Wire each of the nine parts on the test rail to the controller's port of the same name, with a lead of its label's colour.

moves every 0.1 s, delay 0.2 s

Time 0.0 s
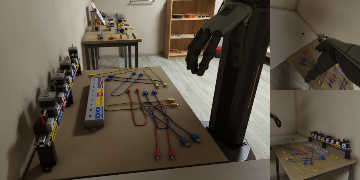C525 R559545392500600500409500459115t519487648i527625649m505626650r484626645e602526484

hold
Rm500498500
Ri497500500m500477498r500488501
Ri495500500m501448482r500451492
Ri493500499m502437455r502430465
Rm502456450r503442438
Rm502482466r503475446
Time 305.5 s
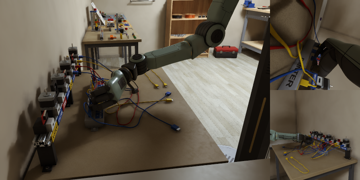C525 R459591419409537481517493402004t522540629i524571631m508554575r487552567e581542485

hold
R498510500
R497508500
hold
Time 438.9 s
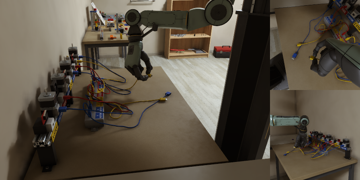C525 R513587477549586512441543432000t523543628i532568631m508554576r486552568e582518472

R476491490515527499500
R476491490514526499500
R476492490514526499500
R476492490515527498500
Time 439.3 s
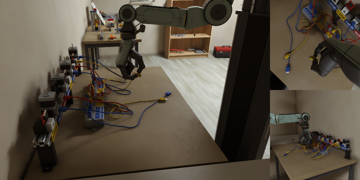C525 R503584473556583510422556472000t522543628i528569632m508554576r486552568e579517470

R476492490515527499500t504515492i500484490
R476492490515526500500
R477492490515526500500
R477492490514527501500
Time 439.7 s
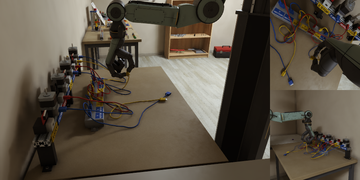C525 R492580468560580504421559518000t522543628i527569632m508554576r486552568e568514466

R478493490512526505500
R478494490510525509500
R480495490508523514500
R480496490506521519500
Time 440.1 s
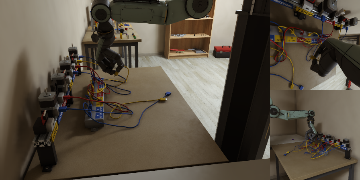C525 R482577463558581496436548559000t523542628i524569631m508554576r486552568e556509461

R480498490504521522500
R479498490504521523500
R479498490504520523500
R480499489503520523500
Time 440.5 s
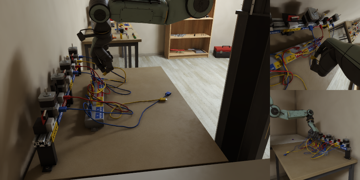C525 R472576458532594489451527583000t523542628i524569631m508554576r486552568e556509458

R480500489503521523500
R479500489504520522500
R478502489503518520500
R477506490502515517500
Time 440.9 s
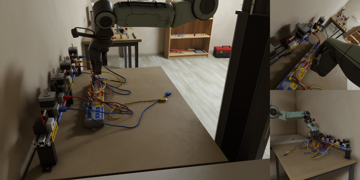C525 R461575454494599490473508596000t523542628i524569631m508554576r486552568e559510455

R478508493501510512500
R481509495501506506500t503515493i503486492
R487508498500503503500t502516492i503485491
R493504499
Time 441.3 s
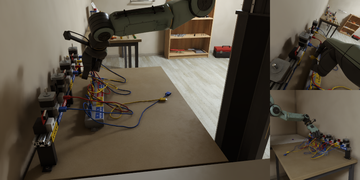C525 R450577450468595497494501600000t523542628i524569631m508554576r486552568e553506450

R498502500t502514493i501486491
Rt502509496i500490494m500501499r500500499
R500500500t502507497i499492495
hold
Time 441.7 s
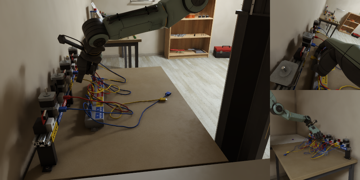C525 R446580449465594498497501600000t523543628i526569632m508554576r486552568e548503448

hold
Rm500499501
hold
R499499500501500499500
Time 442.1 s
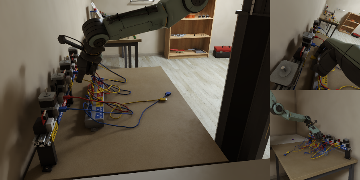C525 R446580449465594498497501600000t523542629i524569631m508554575r486552567e548503448

R497499500502498497500
R496500499502497496500
R496500499502497496500
R496499499502498496500
R496499499
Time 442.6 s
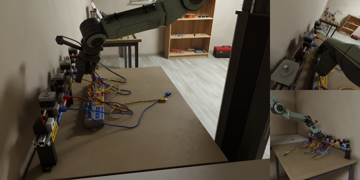C525 R445580449469595499494499600000t523542629i524569631m508554576r486552567e546501447

R497500500
R497500500
R497500500
R498501500
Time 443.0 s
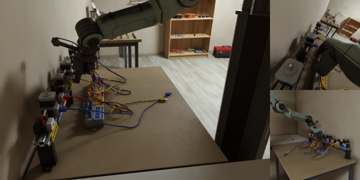C525 R443580449472596501493497600000t523542629i524569631m508554576r486552567e542499446

hold
R498501500t502510496i502490495r500500501
Rt502511495i502489494
R497500500t502513494i502487493
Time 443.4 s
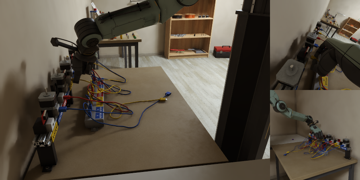C525 R443580449472596501493497600000t523542629i524569631m508554576r486552567e541498445

R496499500t503515493i503486492
R494499500t503516492i503484491
hold
R494499499i501484490
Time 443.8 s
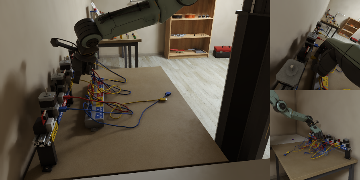C525 R443580449472596501493497600000t522542628i524569631m508554576r486552568e541497445

hold
R497500498
hold
hold
